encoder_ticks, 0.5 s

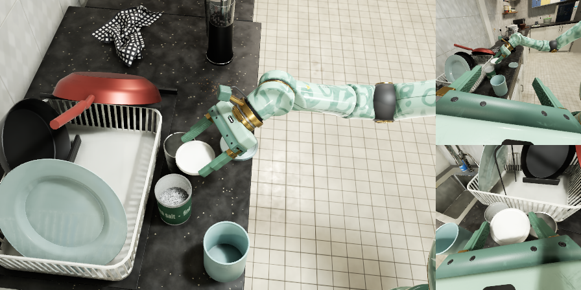R joints 39 27 -23 92 -152 66 -26, 640 -193 1040, 72 43 -54, 51 -86 0, 84. L joints 27 67 -22 128 132 -43 124, 408 153 1191, 32 -93 -19, -90 -23 -37, 110. Torso joints 395. Camera 561 342 1806, 4 -59 -81, -99 -10 3
2491,2356,1789,3095,314,2804,1748,84,2360,2811,1799,3507,3551,1561,3456,110,395

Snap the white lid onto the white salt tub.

2530,2303,1759,3038,280,2788,1762,68,2360,2811,1800,3507,3551,1561,3456,110,395
